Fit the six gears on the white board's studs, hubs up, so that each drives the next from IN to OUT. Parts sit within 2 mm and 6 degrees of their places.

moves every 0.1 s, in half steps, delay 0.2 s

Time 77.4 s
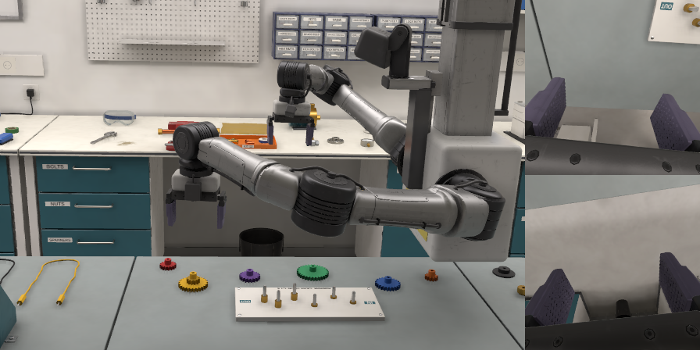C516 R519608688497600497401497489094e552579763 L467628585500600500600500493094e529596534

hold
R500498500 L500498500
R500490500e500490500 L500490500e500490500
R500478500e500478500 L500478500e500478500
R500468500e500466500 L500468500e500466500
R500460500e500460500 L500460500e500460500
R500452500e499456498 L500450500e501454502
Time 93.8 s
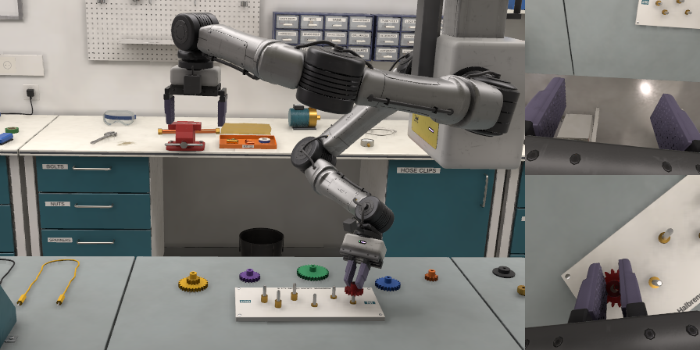C516 R556671604468572438411499545017e538623706 L467573585500600500600500493094e529541534

R500512500
R500512500
R502512499
R502510499
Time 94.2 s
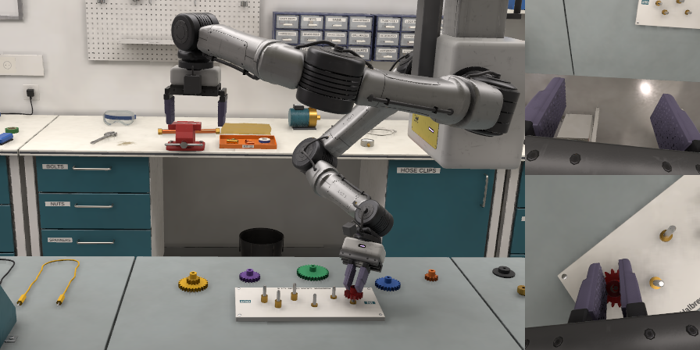C516 R556673604468572438411499545017e539624707 L467573585500600500600500493094e529541534

R500510500
R500510500
R500508500
R500506500500500500510
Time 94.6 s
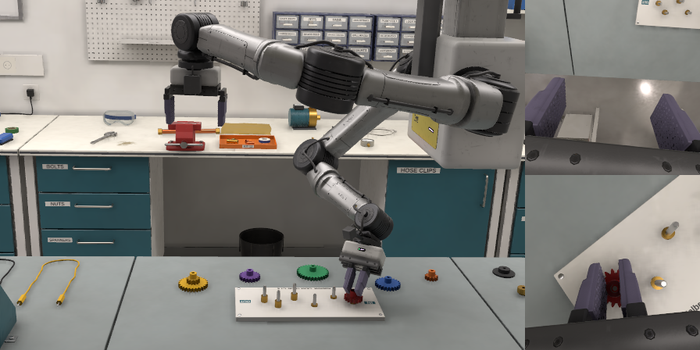C516 R556675604468572438411499545017e539624706 L467573585500600500600500493094e529541534

R500502500500500500509
hold
hold
hold
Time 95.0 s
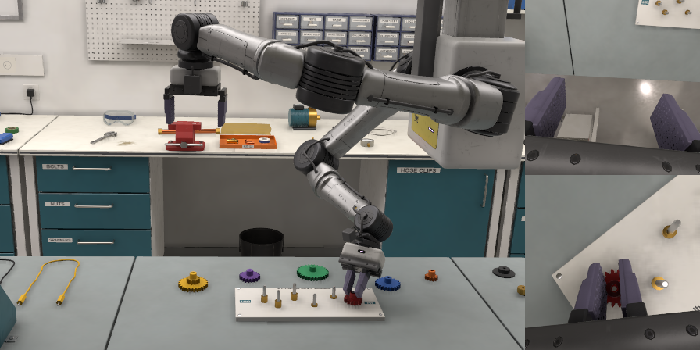C516 R556676604468572438411500545017e540625707 L467573585500600500600500493094e529541534

hold
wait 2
R503484501
R507468508500500500510
R525464529500496500500
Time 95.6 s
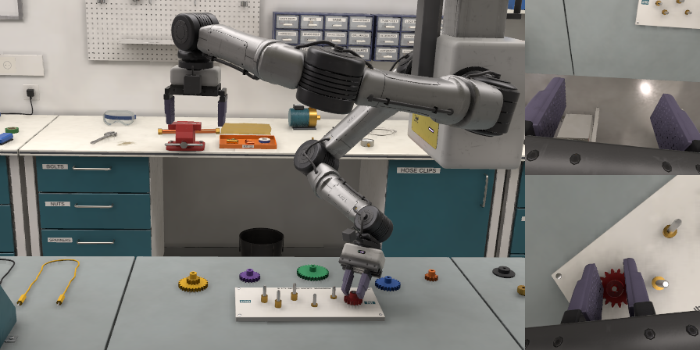C516 R556677604468572438411499545026e540625707 L467573585500600500600500493094e529541534

R545472553502492499500
R563482572504488499500
R568490578504486499500
R571500579501484497500
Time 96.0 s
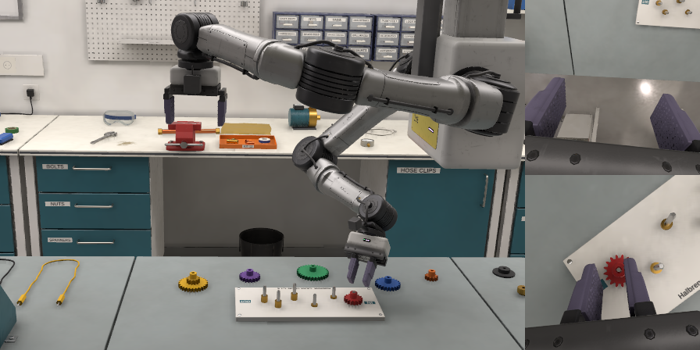C516 R561670610470572438409499542031e539623711 L467573585500600500600500493094e529541534

R568508578501486497500
R559516567502488499500
R545522549502492499500
R526526526
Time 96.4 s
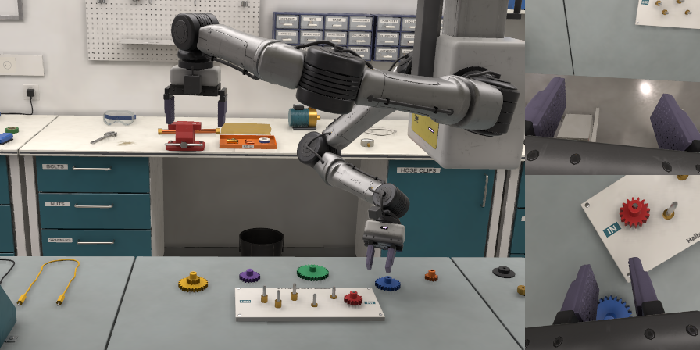C516 R575669627478574436405500533036e544622725 L467573585500600500600500493094e529541534

R509524512
R501514504
hold
hold
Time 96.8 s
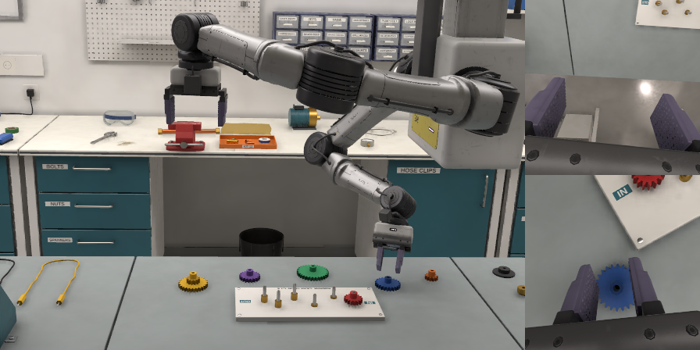C516 R582674634480574436404500529036e548623731 L467573585500600500600500493094e529541534

R500512500502498499500
R502524499
R502526499
R503522501500500500464
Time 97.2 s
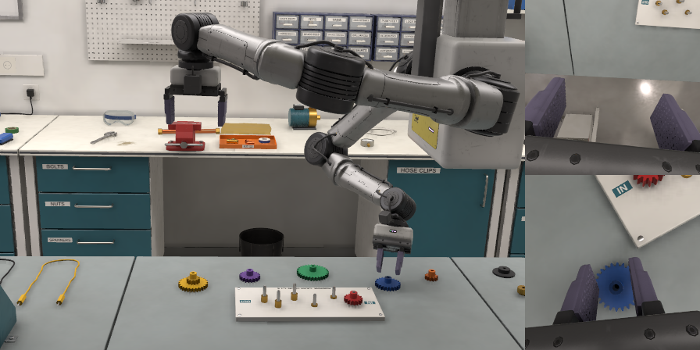C516 R582676634481574436404500529036e549623731 L467573585500600500600500493094e529541534

R500514500
R498508501
hold
hold
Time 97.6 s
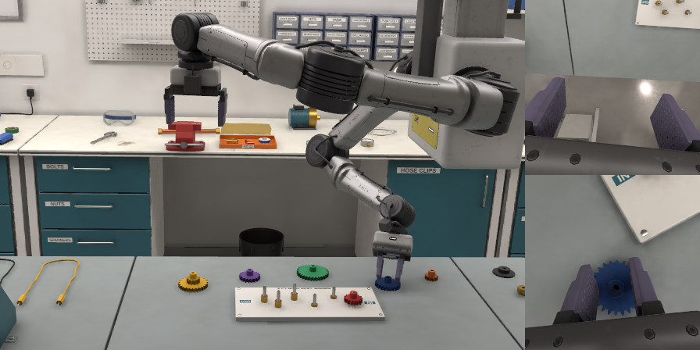C516 R582680634481575436404500528036e550625731 L467573585500600500600500493094e529541534

hold
hold
hold
hold
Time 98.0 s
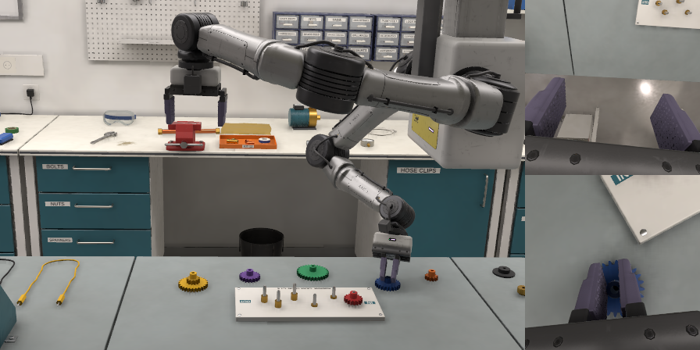C516 R582681634481575436404500528016e550625731 L467573585500600500600500493094e529541534

R499482498
R493462494500504500500
R472444483500508500500
R451438470500512500500
R433444456500514500500
R423458449500516500500
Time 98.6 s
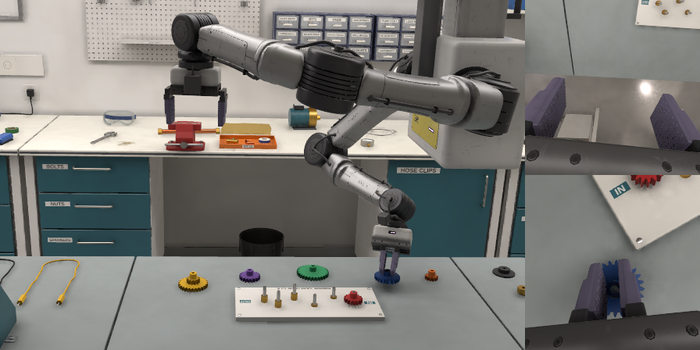C516 R580674633479575437405500531016e547623730 L467573585500600500600500493094e529541534

R416474446500516500500
R414484446500516500500
R416494446501516502500
R421502448501516502500
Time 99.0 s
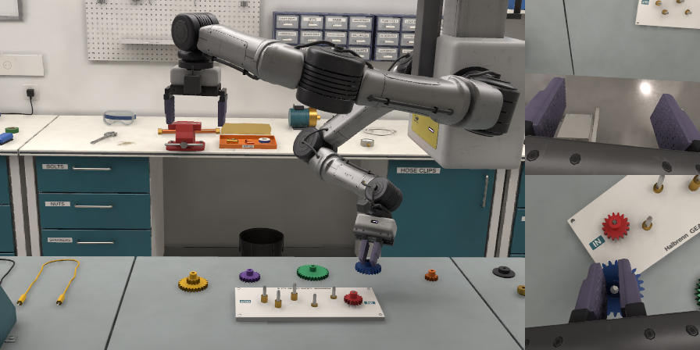C516 R564665623473575440409500541016e539619722 L467573585500600500600500493094e529541534

R436512459498512501500
R452520472498508501500
R475524486
R491520495
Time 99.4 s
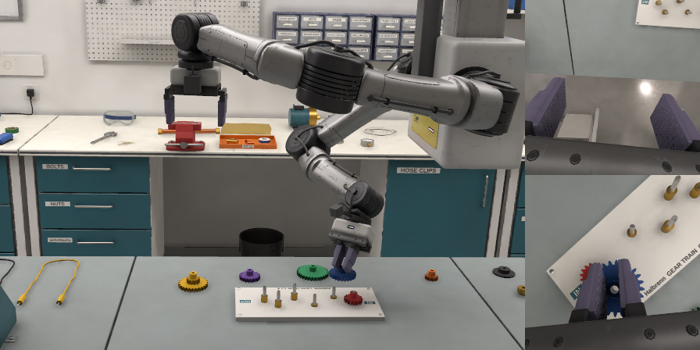C516 R548665612466575443414500551016e534616713 L467573585500600500600500493094e529541534

R500512500
hold
hold
hold
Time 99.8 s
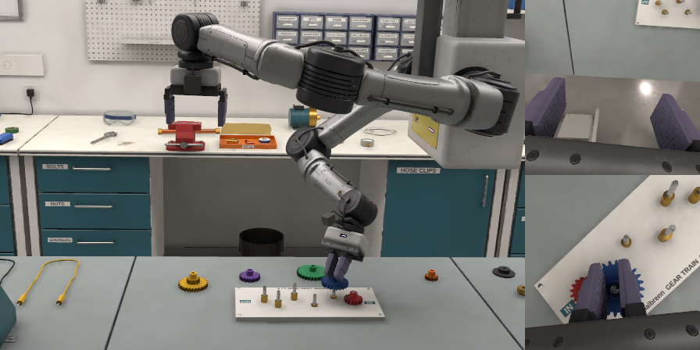C516 R545669610465574443415500552016e534617712 L467573585500600500600500493094e529541534

hold
R499500503
R499502503
R498504501
R500506500
R500508500
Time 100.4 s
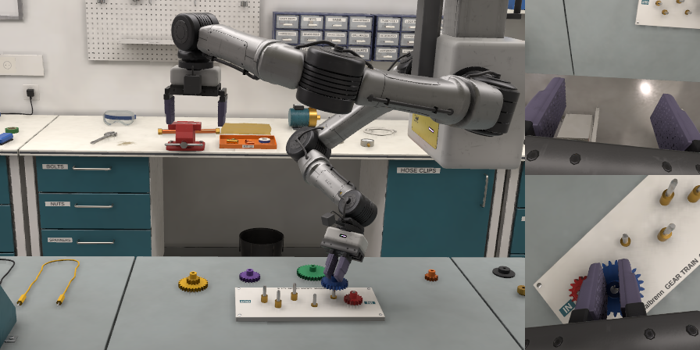C516 R545669610465574443415500552016e534617712 L467573585500600500600500493094e529541534

R500510500
R500512500
R500512500
R502510499
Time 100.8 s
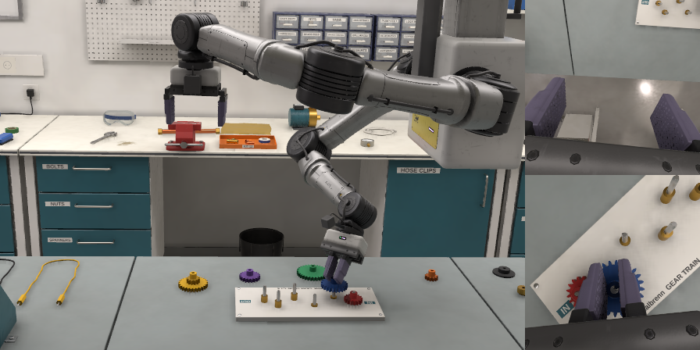C516 R544671610465574443415500552016e535618712 L467573585500600500600500493094e529541534

R502510499
R500510500
R500510500
R500510500
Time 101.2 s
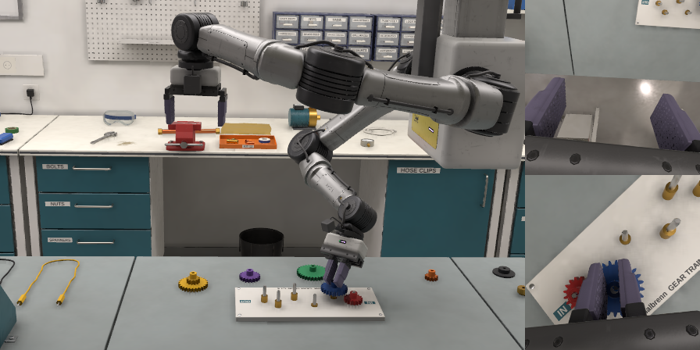C516 R544673610465574443415500552016e536619712 L467573585500600500600500493094e529541534

R500512500
R500510500
R500508500
R500506500
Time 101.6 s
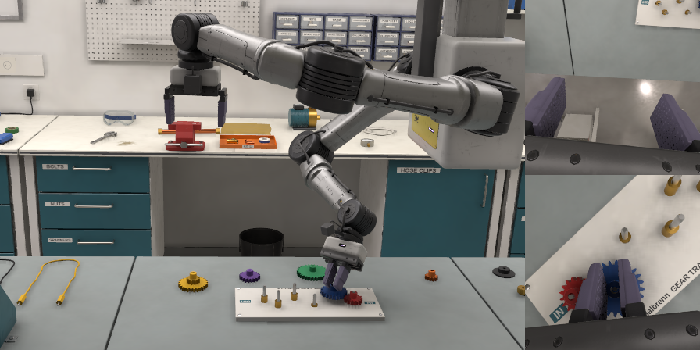C516 R544675610465574443415500552016e536620712 L467573585500600500600500493094e529541534

R500504500502500499510
hold
hold
hold
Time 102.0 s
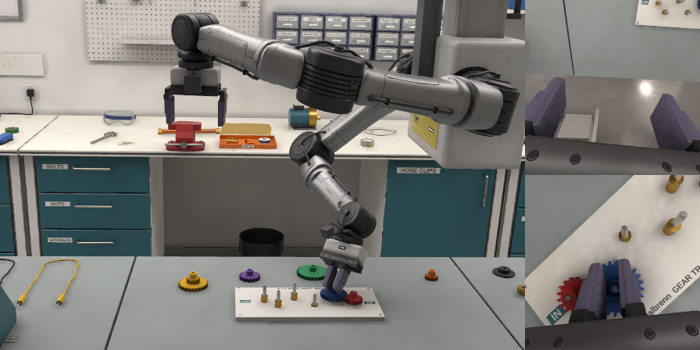C516 R544677610465575443415500552016e537620712 L467573585500600500600500493094e529541534

hold
hold
hold
hold
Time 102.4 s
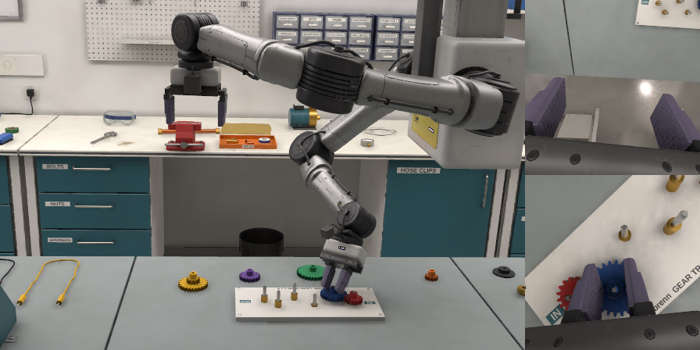C516 R544677610465575444415500552026e537620711 L467573585500600500600500493094e529541534

R498480501500500500510
R488460503498502501500
R456450509498508501500
R427454516498514501500
R402460520498518501500
R394472521499520503500
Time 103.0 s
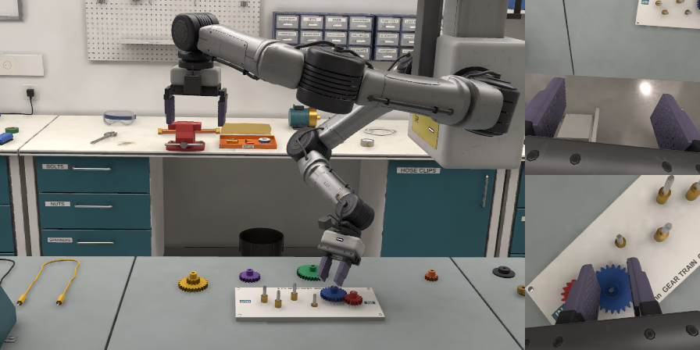C516 R541670611464574444416500554036e534617713 L467573585500600500600500493094e529541534

R390482522499522503500e489474520
R389486523499524503500
R389490525499524503500
R387492524497524503500
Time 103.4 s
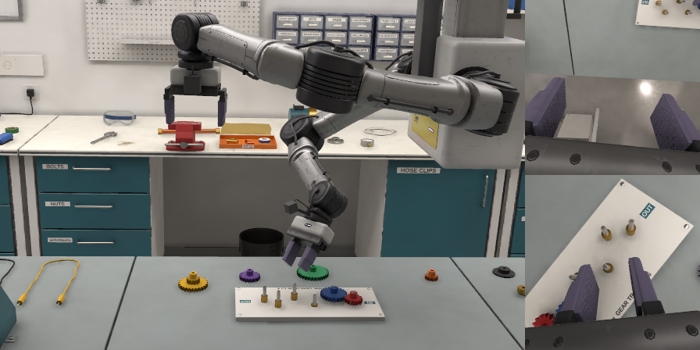C516 R519664615455573449425500566036e530609717 L467573585500600500600500493094e529541534

R387498524497526503500
R389500523499526503500
R391502524499524503500
R389506525497522503500
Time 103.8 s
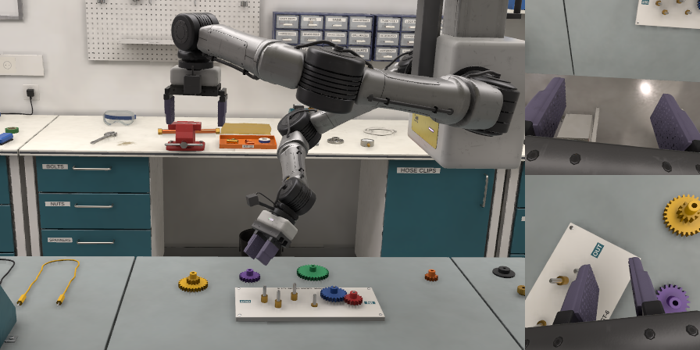C516 R495662621445572457438500578036e527605718 L467573585500600500600500493094e529541534

R391512524497522503500
R395518523499520503500
R412524518498516501500
R434530513498512501500
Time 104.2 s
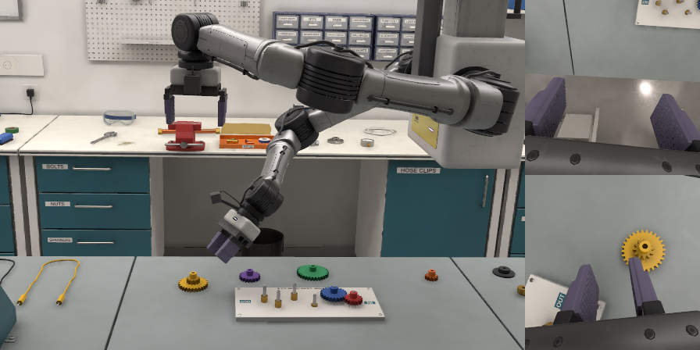C516 R472664626438570466452500588036e525603714 L467573585500600500600500493094e529541534

R464532508501508502500
R488526503
R500516500
hold
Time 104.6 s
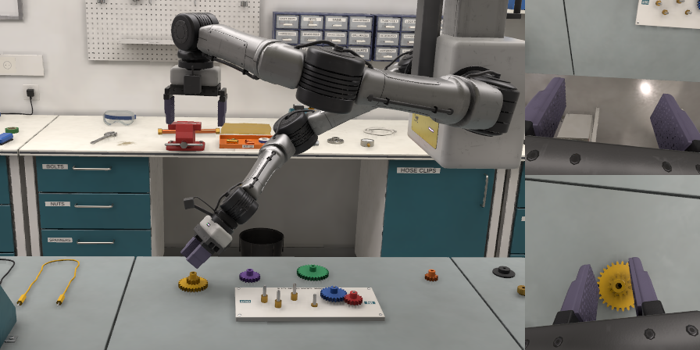C516 R457670629434570471460500592036e524605708 L467573585500600500600500493094e529541534

hold
hold
R502512499499500498500
R502524499
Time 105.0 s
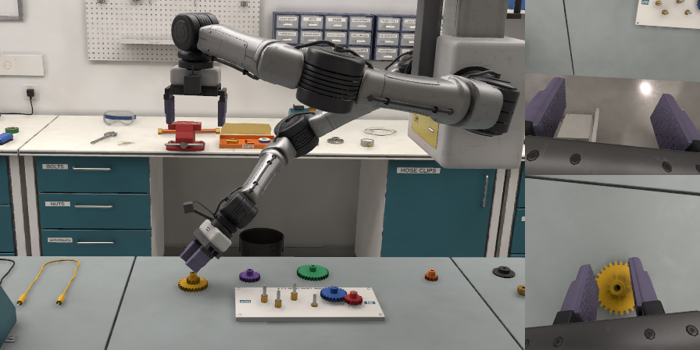C516 R457671629434569472460500592036e525606707 L467573585500600500600500493094e529541534

R502526499
R500522500500500500464
R500514500
R500508500
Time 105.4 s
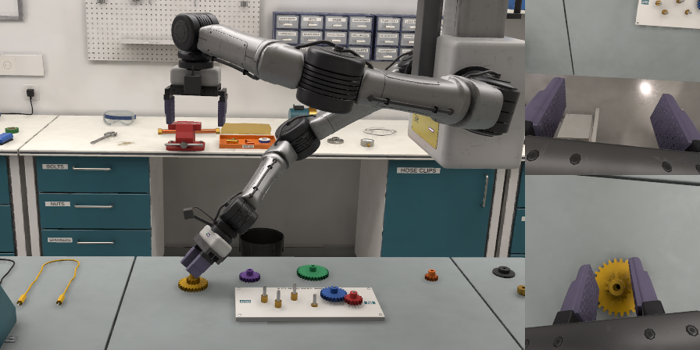C516 R457676629434570471460500592036e526608705 L467573585500600500600500493094e529541534

hold
hold
hold
hold
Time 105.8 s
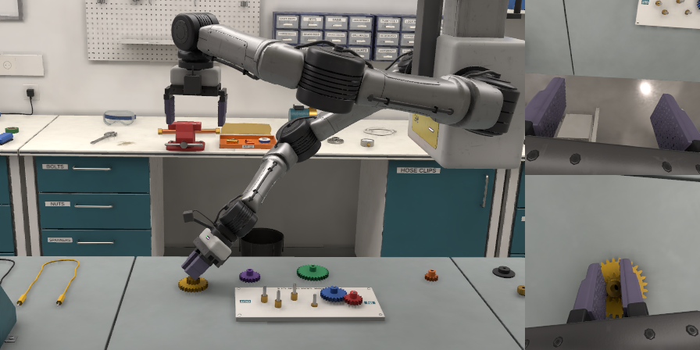C516 R457677629434570472460500592017e526609704 L467573585500600500600500493094e529541534

hold
R506478498500498500500
R515454494500496500500
R537436485500490500500
R565434474500484500500
R589444464500480500500
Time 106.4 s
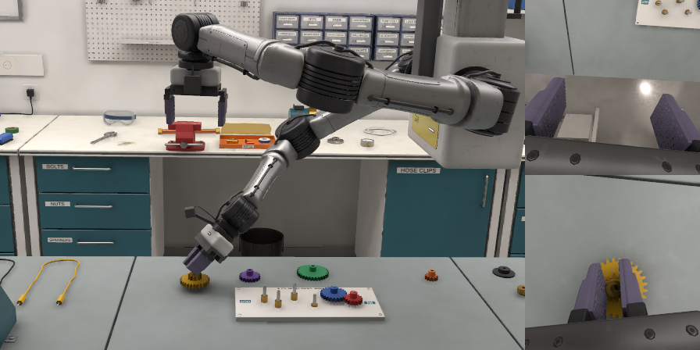C516 R459673628435570471459500591017e525606707 L467573585500600500600500493094e529541534

R601458462500478500500
R607472459500478500500
R609478456500478500500
R611486455499476498500
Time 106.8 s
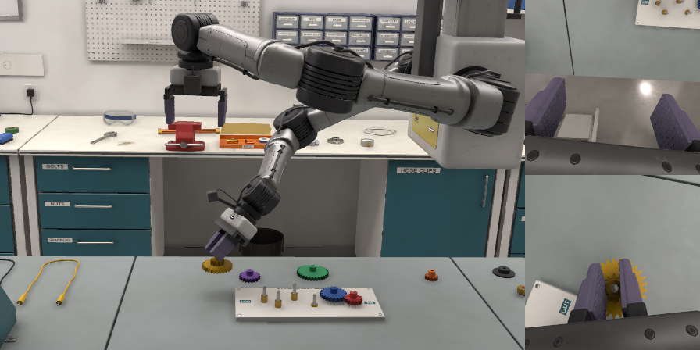C516 R476661622439570462447500585017e524602714 L467573585500600500600500493094e529541534

R611490455500476500500
R610496458500476500500
R609500456500478500500
R610508458499478498500
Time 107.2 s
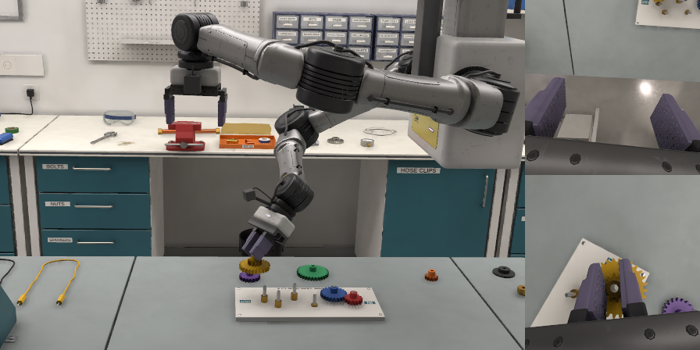C516 R499657613446570453434500575017e526604714 L467573585500600500600500493094e529541534

R607514459500480500500
R594524465500482500500
R572532471500486500500
R541532484
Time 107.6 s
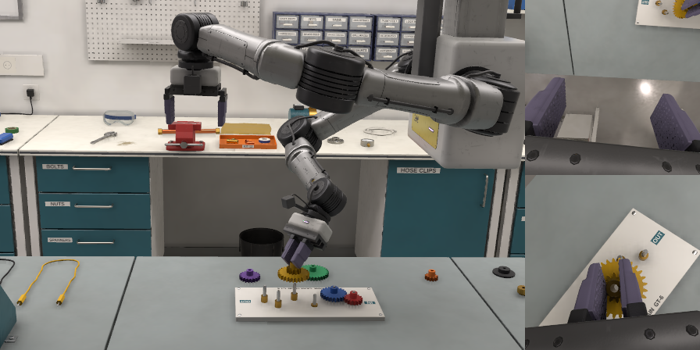C516 R522658604454570445423500564017e528610708 L467573585500600500600500493094e529541534

R517526495
R503516501
hold
hold
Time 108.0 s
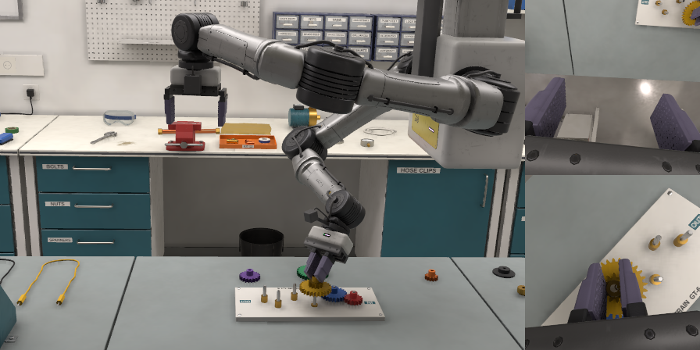C516 R532665600458570442419500559017e531615704 L467573585500600500600500493094e529541534

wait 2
R500500500
R499502498500498500500
R499506498
R498508501
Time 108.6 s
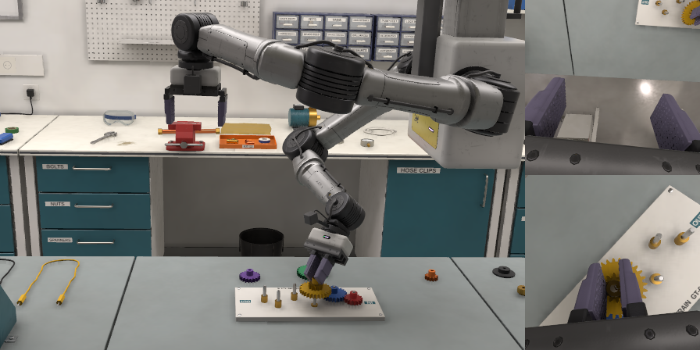C516 R532666600458570442419500559017e531616704 L467573585500600500600500493094e529541534

R500510500
R500512500
R500510500e507510501
R500510500
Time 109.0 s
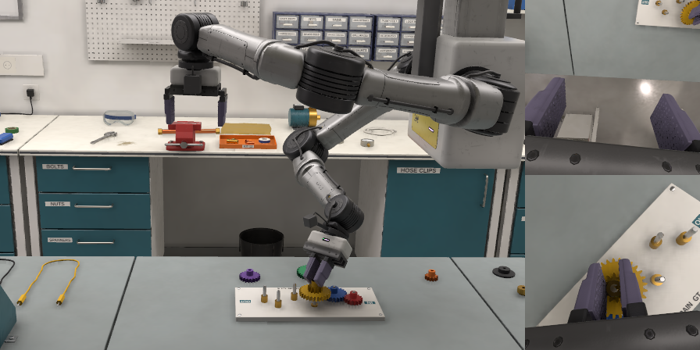C516 R532667600458570442419500558017e532616704 L467573585500600500600500493094e529541534

R500510500
R500510500
R500510500
R500510500
